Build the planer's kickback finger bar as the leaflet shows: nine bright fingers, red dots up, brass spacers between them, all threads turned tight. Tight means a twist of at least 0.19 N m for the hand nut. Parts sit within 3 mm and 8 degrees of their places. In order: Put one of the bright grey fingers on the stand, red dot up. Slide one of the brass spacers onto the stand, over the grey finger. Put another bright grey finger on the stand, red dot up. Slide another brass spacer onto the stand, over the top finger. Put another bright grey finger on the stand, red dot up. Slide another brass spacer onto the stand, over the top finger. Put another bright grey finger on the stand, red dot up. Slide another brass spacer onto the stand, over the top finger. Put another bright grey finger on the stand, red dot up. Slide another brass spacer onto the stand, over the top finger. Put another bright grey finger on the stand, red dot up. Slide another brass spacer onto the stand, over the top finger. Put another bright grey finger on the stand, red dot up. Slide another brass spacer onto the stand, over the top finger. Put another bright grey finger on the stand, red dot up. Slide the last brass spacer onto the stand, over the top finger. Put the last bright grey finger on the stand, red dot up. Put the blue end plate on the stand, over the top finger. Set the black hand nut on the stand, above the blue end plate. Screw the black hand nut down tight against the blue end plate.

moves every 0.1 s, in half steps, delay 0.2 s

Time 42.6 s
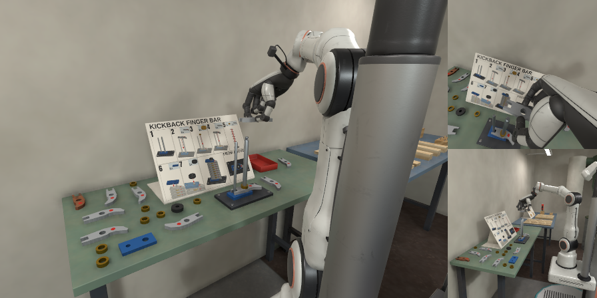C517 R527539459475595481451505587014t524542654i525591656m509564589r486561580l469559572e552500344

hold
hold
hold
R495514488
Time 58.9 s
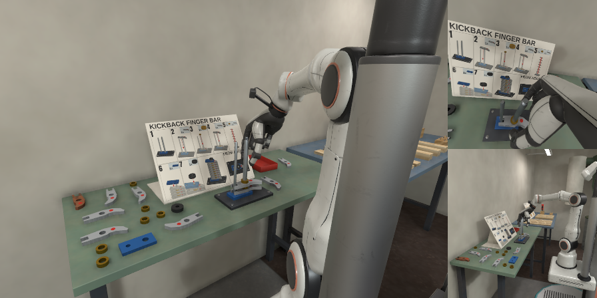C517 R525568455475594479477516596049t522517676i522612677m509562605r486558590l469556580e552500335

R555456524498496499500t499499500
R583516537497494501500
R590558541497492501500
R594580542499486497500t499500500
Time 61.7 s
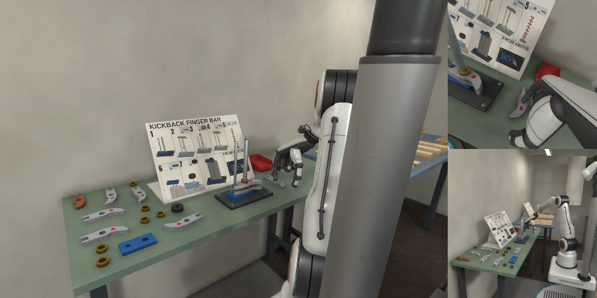C517 R567602478488596474444515582052t521515677i523616678m509562605r486557594l469556584e564507377

R525504514i498502500
R511504504
hold
Ri499502500
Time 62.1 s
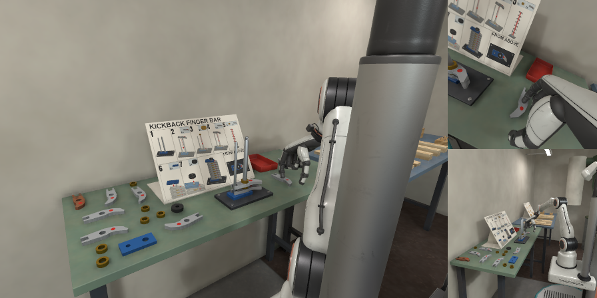C517 R575602483488596474444515582052t521515677i521616678m509562605r486557594l469556584e568511383

R501502498t500502500i499501500
R501486498t500506498i499500500
R501466498t500510490i500499500
R498438499500514500500t501512482i501500500
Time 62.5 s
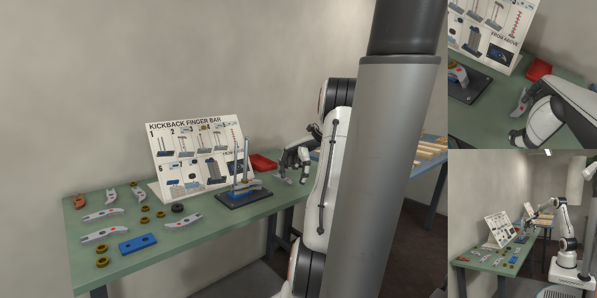C517 R576602483488596474444515582051t522517677i521617678m509562605r486557594l469556584e568511383

R496420499499528502500t500506488
R497426497501548503500t501503490
R494448498503564505500t501505493i500498500
R492462498505570506500t501510494i500490500m500500498r500500498l501500499
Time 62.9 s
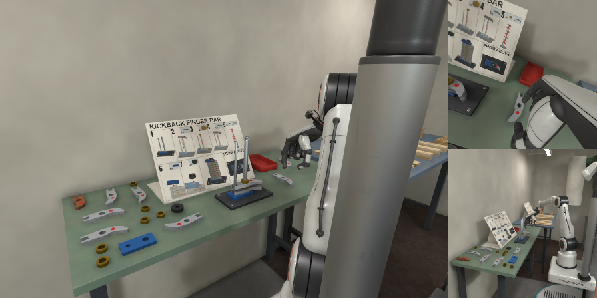C517 R575588484484596476457515589038t522530660i522617678m509562605r486557594l469556584e566508378

R492468499505568504500t500502498i500496499m500500501r500500501l501500501
R490474499506562502500i500494489r500500501
R489478501506556502500i502491479
R487484500506550502500i502490482
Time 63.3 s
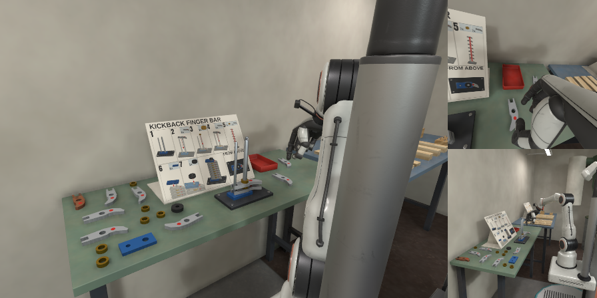C517 R573580485471595490506512599029t523536654i522610677m509562605r486557594l470556584e560503363

R487490500504548499500t501503499i500497503m500500498r500500498l500500498
R487496500503544499500t500497502i499502502m499500500r500500499l500499500
R487498502503540499500t499498504i500499497
R487506502503538499500t499504503i501492492m500500497r500501498l501500498
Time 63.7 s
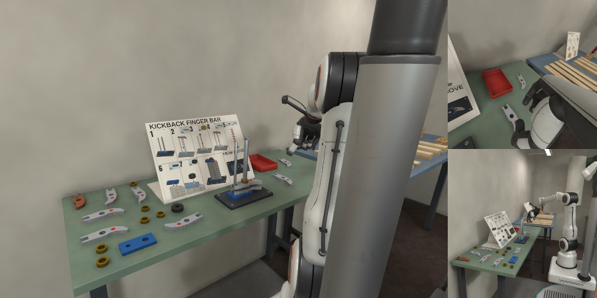C517 R571577486469595506543509590025t524535654i523601664m509562605r486557593l470556584e554500352

R487514502503536499500t500513498i502487493m501500495r500500496l501501496
R486530504503534499500t501498497i500503498m500500501r500500501l500500501
R484542505503530499500t501495498i499506501m500500503
R484562505503526499500
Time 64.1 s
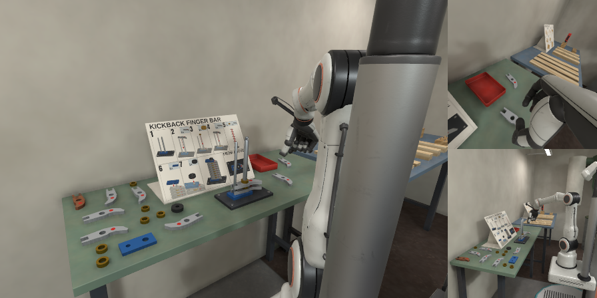C517 R568579487472595517567507574014t523541656i525591655m509562601r486557590l470556582e553500348

R486580506503520499500m500500501r500500501
R488576505500512500500
R493554502500506500500
R496530499
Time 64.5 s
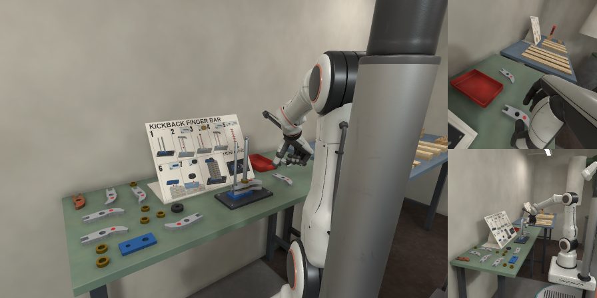C517 R565594489476594522579505561025t524534655i523599657m509562605r486557594l469555585e552500351

hold
hold
hold
R510514516
R518530529
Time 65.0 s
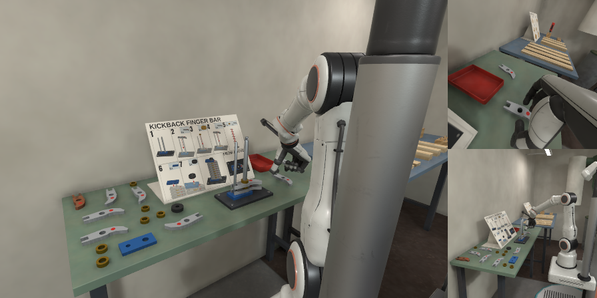C517 R565599489476594523580505560025t524534655i523599657m509562605r486557594l469555585e552501354

R516544524
R508544513
R505538504
R503524499
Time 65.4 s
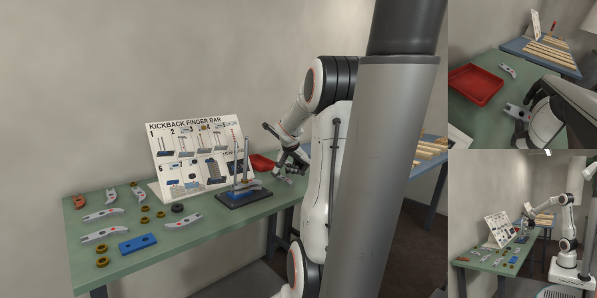C517 R567605493476595522580506560025t524534655i523599657m509562605r486557594l469555585e553502361

R501510498
hold
Ri500502501
hold
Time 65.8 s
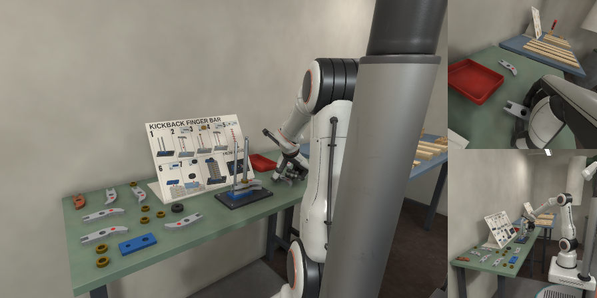C517 R568610494477594523580505560025t524534655i524598656m509562605r486557594l469555585e553502364

Rt500505500i500499501
R499506497t501507500i500496501
hold
Rt500498500i500496501
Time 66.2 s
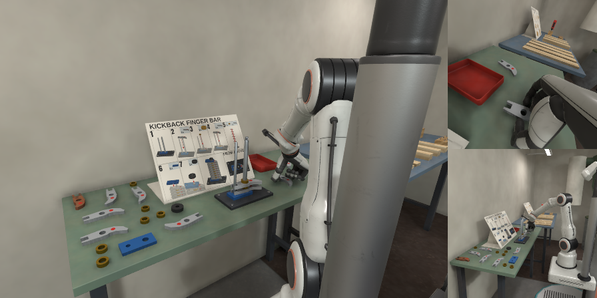C517 R568610494477594523580505560022t524537655i524598656m509562605r486557594l469555585e553502364

Ri500496501
Ri500496501
Rt500503499i500498500l501500499
Rt501511496i501493497m500500496r500501496l501501497
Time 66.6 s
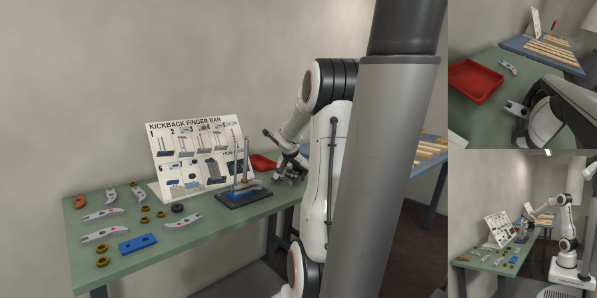C517 R568611494477594523580505560019t524537655i525592656m509562605r486557594l469555585e553502364

Rt501517494i502487494m500500495r500500496l501501496
Rt501517494i502486494m500500495r500500496l501501496
R499500496t501517495i503484494m500500496r500500496l501501496
R499490496m500500496r500500496
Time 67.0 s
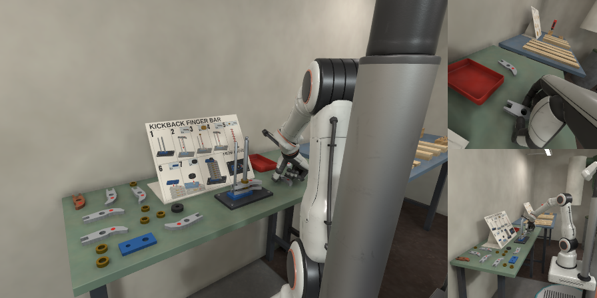C517 R568611494477594523580505560014t524541653i525591655m509562601r486557590l470556581e553502364

R499476497i503483493m500500496r500501496l500501497
R498452499t501515494i502484492m500500496r500501496l500501497
R494434498500496500500i503483492m500500496r499501496l500501497
R483412495500486500500t502516493m500500496r499501496l500501497
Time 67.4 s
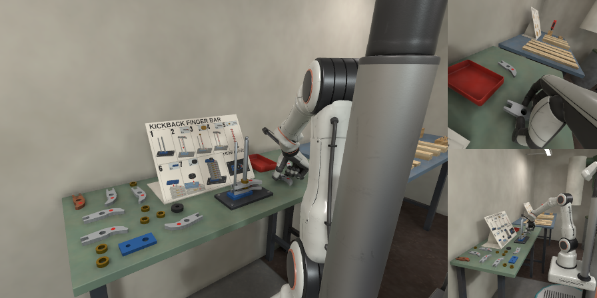C517 R568608494477594523580505560013t524541654i525591656m509562595r486558585l470558577e553502363

R469398490500474500500i504483491m500501496l500501497
R456398488500464500500r500502498l500501498
R445408487499458502500
R442412486499454502500
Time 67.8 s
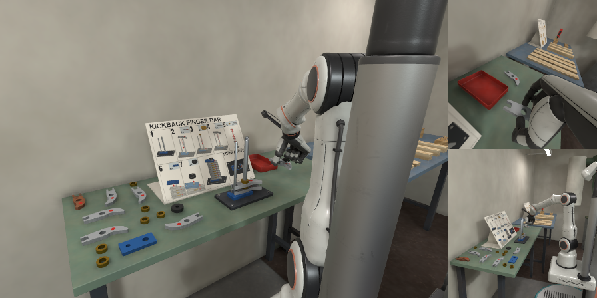C517 R563589493474595520571505570013t525542654i526591656m509563590r486559581l469559573e553501355

R438404485499448502500t501516494m500501499r499502499
R434396483499444502500
R430396482499442502500t502517493i502483492m500501500
R422390475499436502500
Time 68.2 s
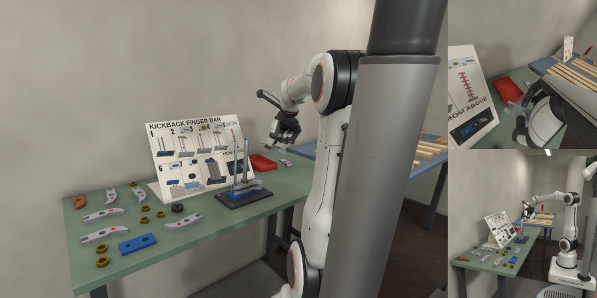C517 R550570489470595509543505590012t524543654i527589655m509564589r485561580l469560572e552500348

R421392465499432504500
R426406447499428504500
R436426431499426504500
R448456412499428504500
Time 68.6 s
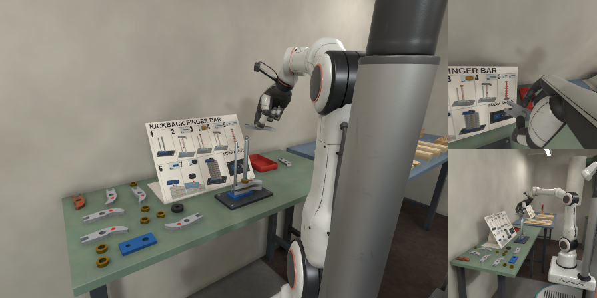C517 R534547482469595494497505600012t525542655i527588656m509564589r485561579l469560572e552500350

R468488404499440504500
R485508420497458503500
R495514442497472503500
R500510473
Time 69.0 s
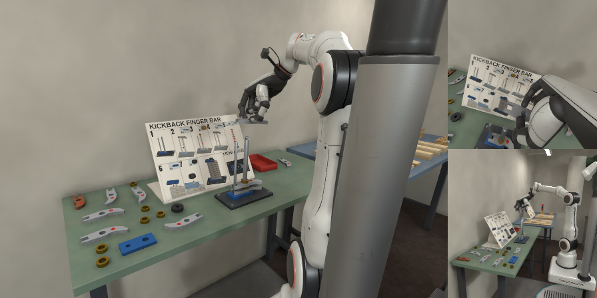C517 R524540463475595482451504587012t525542655i526588656m509564589r485561579l469560572e552500348

R502504492
hold
hold
R501498498498498499500
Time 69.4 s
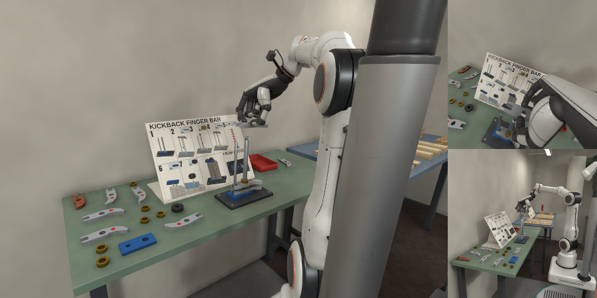C517 R524542458476595479444505583012t525542655i526588656m509564589r485561579l469560572e552500345

hold
R494504494497500497500
R485518483490500493500
R483528480488500490500
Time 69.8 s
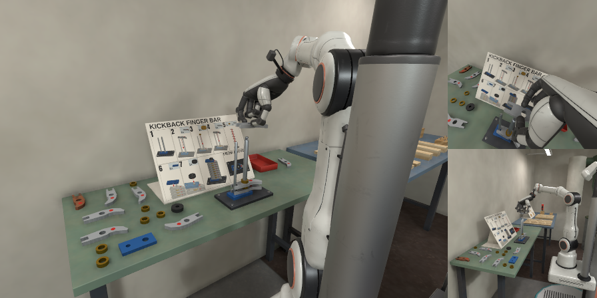C517 R524542457476594477444506582012t525542655i526588656m509564589r485561579l469560572e552500346

R491532489
R497532495
R501530498500500500500
R500526500
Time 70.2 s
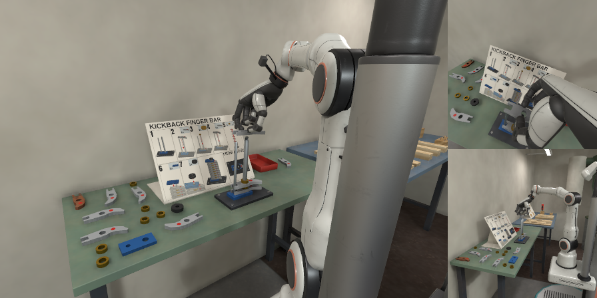C517 R522549454481594472444513582012t525542655i526588656m509564589r485561579l469560572e552500346

R500524500
R500528500
R501532498
R501548498
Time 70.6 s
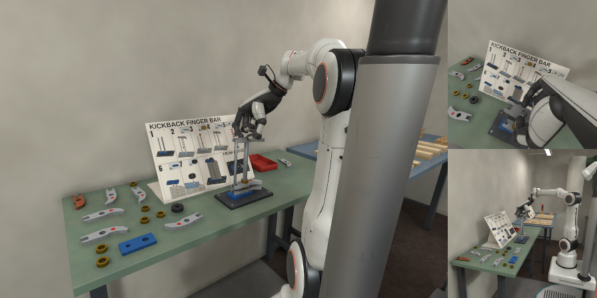C517 R522556454481594471444514582012t525542655i526588656m509564589r485561579l469560572e552500345

R502570501t503518492
R502590501
R502594501
R500590500
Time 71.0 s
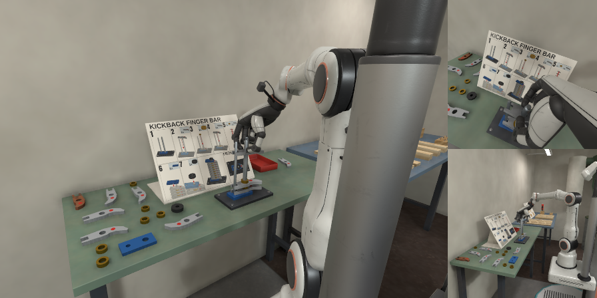C517 R522569454481594471444514582012t525542655i527588656m509564589r485561579l469560572e552500345

R500582500
R503564499
R503542499
R500520500
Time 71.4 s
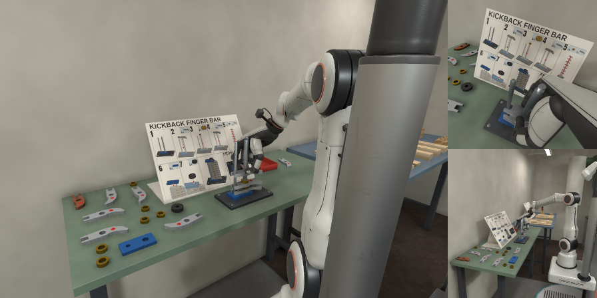C517 R522588454481594471444514582013t526542655i527588656m509564589r485561579l469560572e552500348

hold
hold
Rt501514494i501488495
R502502501t500505498i500496498
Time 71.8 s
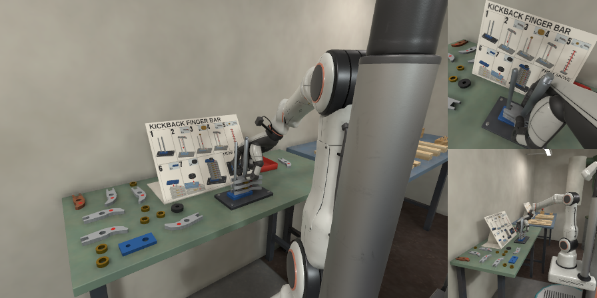C517 R522592454481594472444513582013t526542656i527588655m509564589r485561579l469560572e552500349

R502500501t500499500i500501500
R504500501t500498500
Rt500498500i500503500
R502494501t500497500i500503500
R504472501t499494500i500506500m500499502r500499502l500499502
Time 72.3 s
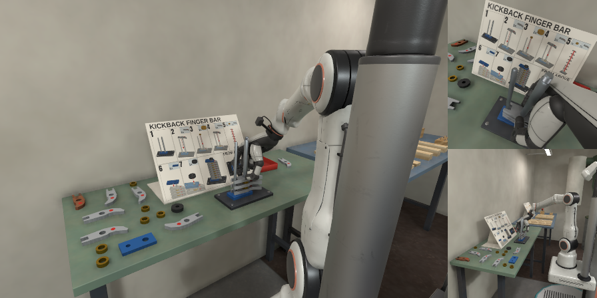C517 R522592454481594472444513582015t526540655i526589655m509564589r485561579l469560572e552500349

R506446502t498495500i498506501m500499508r500500505l500500504
R504412501t498498500m500499508r500499506l500498505
R503384499t498500499m500500509r500499504l502497508
R501368498t499501499i499501500m500499508r501496506
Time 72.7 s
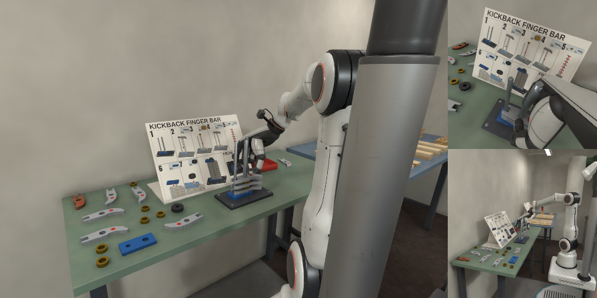C517 R523584455481594472444513582023t525535655i525596656m509563595r485561583l468559575e552500348

R499362497m500499506r501497505l501498504
R492364493r500498505l500500503
R475374486498496499500m500500502l500500502
R437416466497490501500r500500503
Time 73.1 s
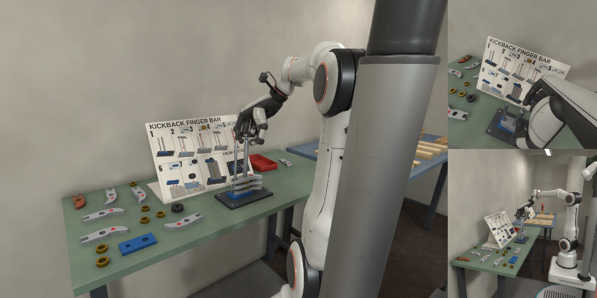C517 R523556455481594473445513582022t524536654i524597656m509562604r486557590l470555583e552500345

R404472446497484501500
R388518437499474502500
R387548439501464503500
R394564443501458504500
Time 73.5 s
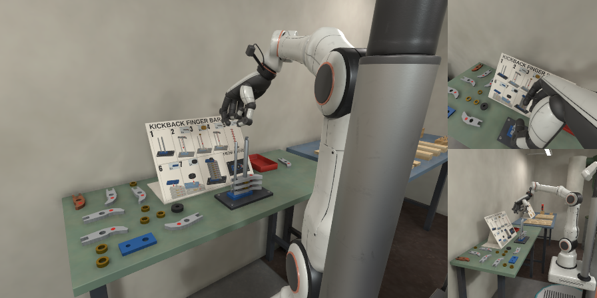C517 R508542446484594471438513577022t524536654i524597656m509562605r486557594l469556584e552500343

R394572443503454505500
R400576445502454507500
R399582443502452507500
R402582446502450507500
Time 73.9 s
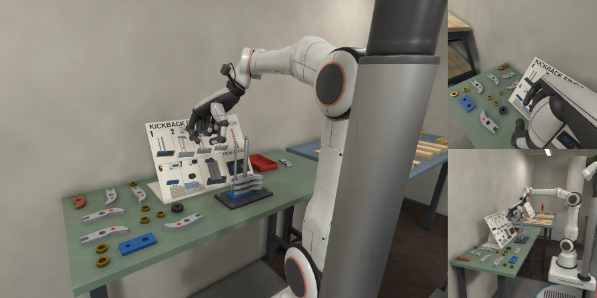C517 R485556434493595469416511553022t524536654i524597656m509562606r486557594l469556584e552500342

R402582446502450507500
R400584445500452506500
R404586446500454506500
R423592457500462506500
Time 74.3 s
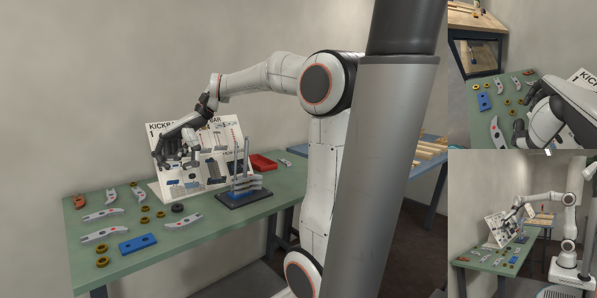C517 R464574422503595468402509518022t524536654i524597656m509562606r486557594l469556584e548500350

R448596471500474506500
R474580483498488506500
R492556493
R500528500501500504500
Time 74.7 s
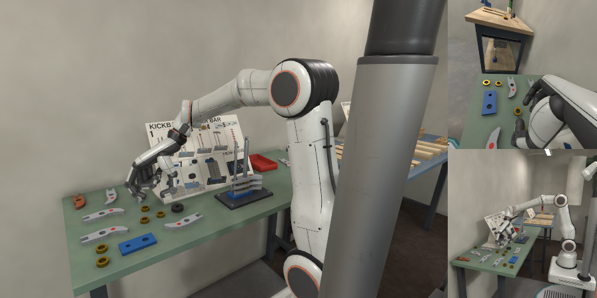C517 R449594414509595469401507492022t524536654i524597656m509562606r486557594l469556584e538503362

hold
hold
R503498499
R499502497
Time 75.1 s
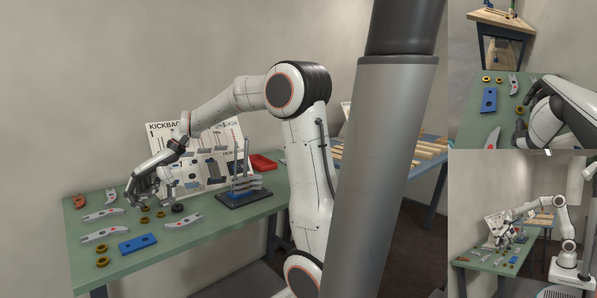C517 R449599413508595469401506492022t524536654i524597656m509562606r486557594l469556584e536504364

R483514493
R468528490
R471540491
R485546493
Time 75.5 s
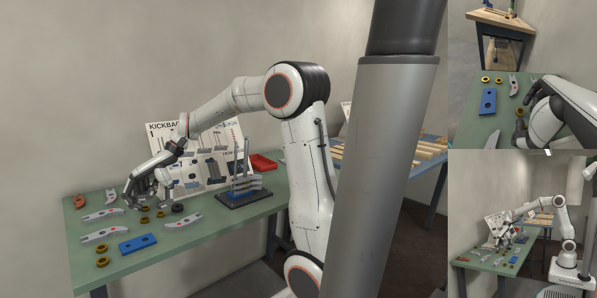C517 R446602412508595469400506492022t524536654i524597656m509562606r486557594l469556584e535504364

R497538497
R501528498
hold
R504506499
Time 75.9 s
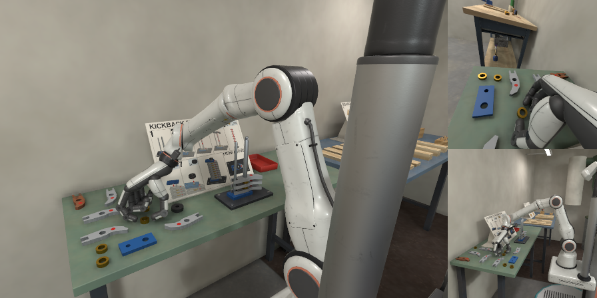C517 R443610411508595469401506492022t524536654i524597656m509562606r486557594l469556584e532506367

Ri499501502
Ri499502502
Rt501503500i500500502
Rt500505500i500497502
hold
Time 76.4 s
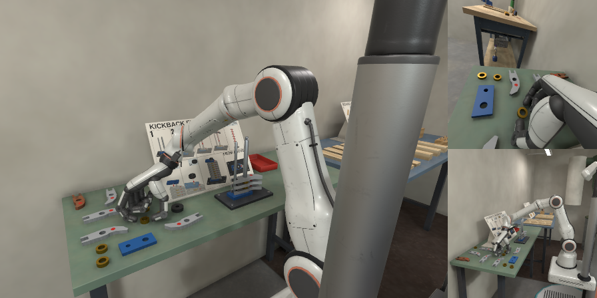C517 R443611411507595470400505492022t524536654i524596655m509562606r486557594l469556584e532506368

Rt500503500i500497501
Ri500497501
Rt500502500i500497501
Rt500502500i500497501
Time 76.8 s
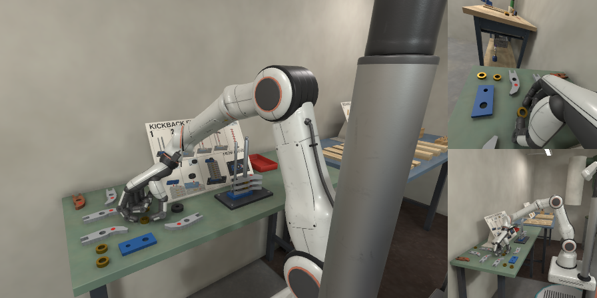C517 R442611411507595470400505492015t524541654i525593655m509562606r486557594l469556584e532506368

Rt500503500i500497501
Rt500503500i500497501
Rt500499500i500501501
Rt501504498i501496499m500500498r500501498l501500498
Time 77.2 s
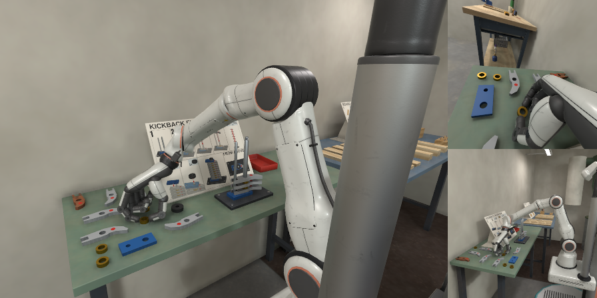C517 R443611411507595470400505492011t524543654i525590655m509562606r486557594l469556584e532506368

Rt501510496i501491496m500499495r500500496l501501496
R504502499t502514495i502487495r500500496
R504490499t501513495m500500495r500500496l501501496
R504476499t501514495i502487495m500500495r499500496l501501497
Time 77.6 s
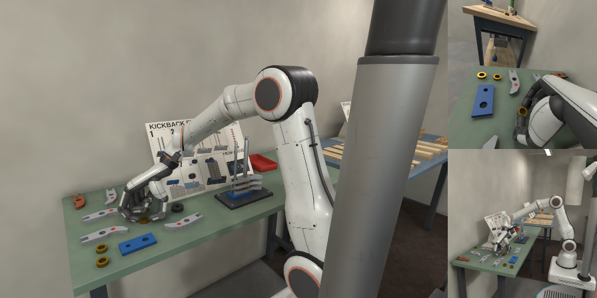C517 R443611411507595470400505492009t525545654i525588655m509562603r486557592l470556582e532506368

R503456499500502500500t501512495i502488495m500500496r499500496l500501497
R508438502500504500500t501508497i501492497m500500496r500501496l500501497
R524418512500510500500t501505498i501494498m500500496r500501496l500501497
R543400522500520500500t501506498i501493497m500500496r500501496l500501497
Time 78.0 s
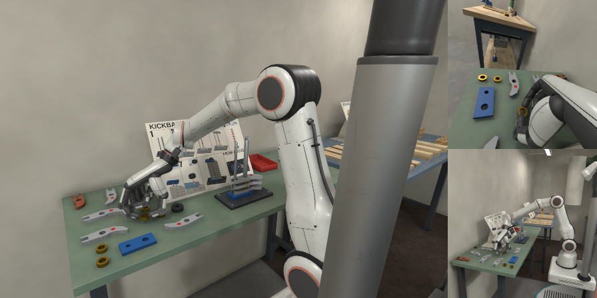C517 R443606411507595470400505493008t524545654i525588656m509561597r486557586l470558578e533505366

R568398532500530500500t501508497i502492496m500501496r500501497l500501497
R586404540498538499500t501510496i502490496r500502498
R593408544498542499500t501511495i502489495m500502498r499502498
R594408547499544497500t501513495i502487494l500500499
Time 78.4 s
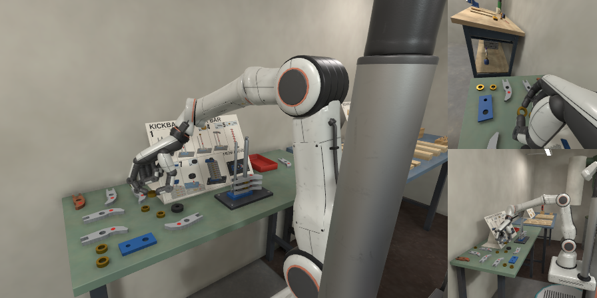C517 R451587416502595469400505507008t525545654i525588656m509562591r486558582l469559574e542501357

R591408545499544497500t501514494i502486493r499502499
R591408544499542497500
R593410544499542496500t502515494i503485493
R598412548499546496500
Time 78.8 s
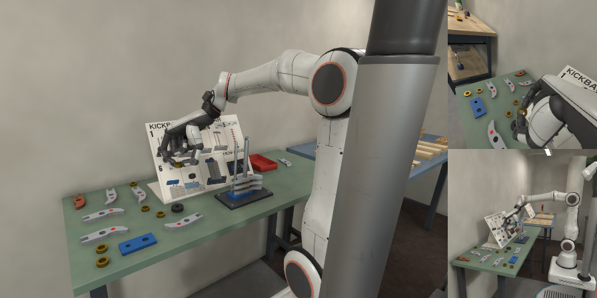C517 R470567426491595470408504540009t524545654i525588656m509564589r485560580l469559572e552500343

R602420549501546498500
R607428553501548498500
R612444556499550496500
R616460558499552496500
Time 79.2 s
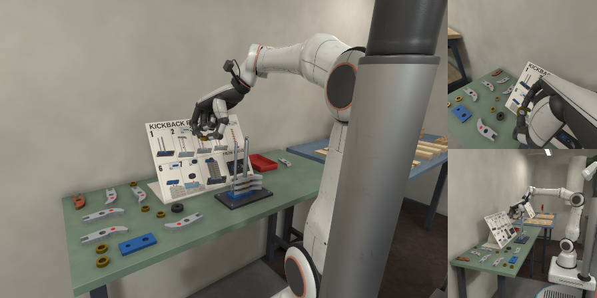C517 R491548436481595474427504569009t525545654i525588656m509564589r485561580l469559572e554500334

R612486556499548497500
R605504552499544497500
R578516539501534496500
R551518525501522496500
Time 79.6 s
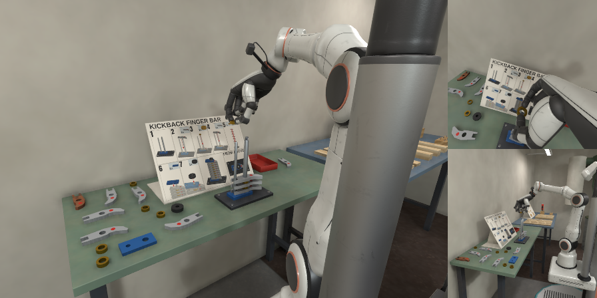C517 R514539449473595482458505591009t525545654i525588656m509564589r485561580l469559572e552501332

R525514512501510496500
Rt501513495i502487494
Rt501514495i502486494
Rt501510497i502490496m500501499r500501499
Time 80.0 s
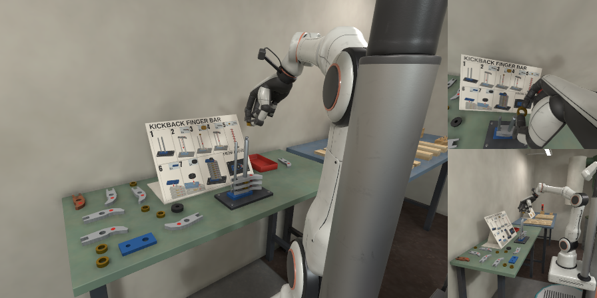C517 R526542455470595487475505597009t525545654i525588656m509564589r485561580l469559572e551501332

R498502499t500506498i501493497
R490514497
R483528495
R487536496
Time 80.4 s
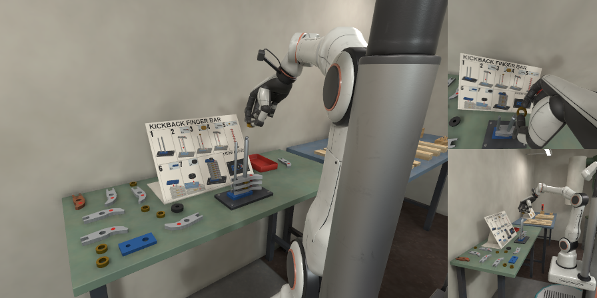C517 R526543455471595487475505597009t525545655i525588656m509564588r485562579l469559572e551501331

R494536498
R499532497
R499528497t500507497
R500526500
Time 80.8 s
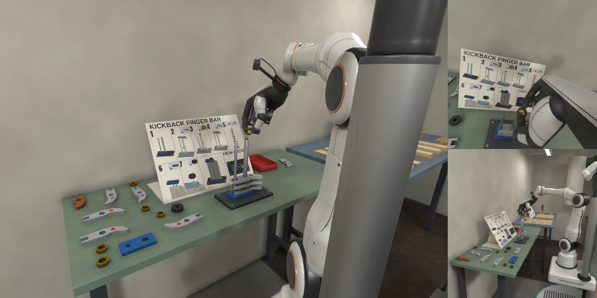C517 R524550455472595487475505597009t524545655i525587656m509565588r486562579l469559572e551501329

R502526501
R502528501
R500534500
R503554499t501508497i502492496
